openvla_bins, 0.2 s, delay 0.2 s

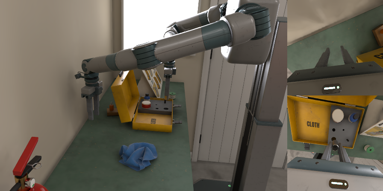R 142 -17 1616, -3 92 39, 12 -38 92, 27. L -253 99 1340, -2 92 39, 34 -36 87, 47. Base. Camera 738, 3 -92 -38

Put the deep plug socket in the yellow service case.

128 138 133 128 128 128 42 128 128 128 128 128 128 93 128 128 128
